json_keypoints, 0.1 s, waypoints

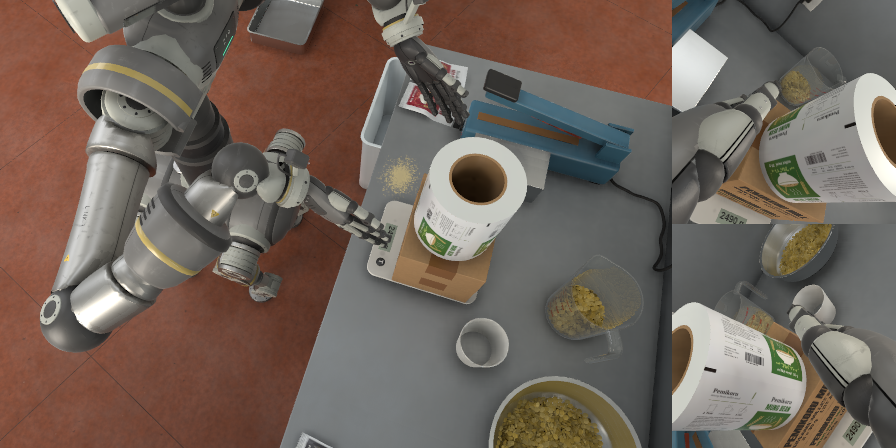R 528 -214 313, 58 78 -24, 57 -60 -57, 24, tips 46 87 62, 22 118 84, 4 129 85, -15 122 82, -34 103 71. L 565 -65 313, 14 -96 -24, -78 -26 57, 25, tips 46 -87 63, 22 -121 81, 3 -129 85, -15 -122 82, -33 -104 71. Camera 584 -557 997, -12 36 -92, 95 31 0
{"right": {"points": [458.2, -307.8, 341.5, 515.4, -201.2, 325.5, 540.4, -227.4, 300.6], "thumb": [46.4, 87.1, 62.2], "index": [22.1, 118.2, 84.4], "middle": [4.1, 129.1, 85.4], "ring": [-15.0, 121.9, 81.9], "little": [-33.7, 103.1, 71.3]}, "left": {"points": [547.4, 50.3, 341.6, 547.0, -70.7, 325.6, 582.4, -59.0, 300.0], "thumb": [46.4, -87.4, 62.6], "index": [22.1, -121.2, 80.9], "middle": [3.1, -129.2, 85.2], "ring": [-15.1, -121.6, 81.8], "little": [-33.4, -103.6, 71.0]}}

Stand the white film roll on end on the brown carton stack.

{"right": {"points": [459.8, -308.2, 340.8, 517.2, -201.8, 324.6, 541.7, -227.5, 300.1], "thumb": [46.8, 87.0, 62.3], "index": [22.9, 120.2, 81.6], "middle": [4.1, 129.2, 85.2], "ring": [-15.1, 121.4, 82.0], "little": [-34.0, 102.3, 71.9]}, "left": {"points": [548.8, 49.5, 340.8, 548.3, -71.5, 324.8, 583.7, -59.8, 299.1], "thumb": [45.4, -87.8, 62.6], "index": [22.0, -121.0, 81.5], "ring": [-15.1, -121.7, 81.7], "little": [-33.6, -102.8, 71.7]}}
